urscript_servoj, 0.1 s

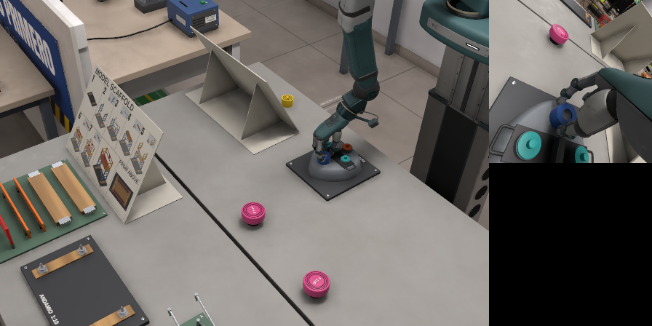R joints 17 78 119 -53 1, 436 -99 83, 0 1 -100, 95 -30 -1, 13, tips 9 25 127, 33 62 125, 6 45 70. Torso joints 923. Base. Camera 1436 914 1269, -43 -62 -66, -82 57 0
servoj([0.2986, 1.3556, 2.0685, -0.9220, 0.0119])
rq_move(220)
set_thumb([0.009, 0.025, 0.127])
set_index([0.033, 0.062, 0.125])
set_middle([0.006, 0.045, 0.070])
set_torso([0.923])
set_base([0.000, 0.000, 0.0000])

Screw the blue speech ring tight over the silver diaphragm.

servoj([0.2980, 1.3582, 2.0645, -0.9244, 0.0032])
rq_move(255)
set_thumb([0.012, 0.038, 0.124])
set_index([0.026, 0.050, 0.121])
set_middle([0.006, 0.045, 0.069])
set_base([0.000, 0.000, -0.0002])
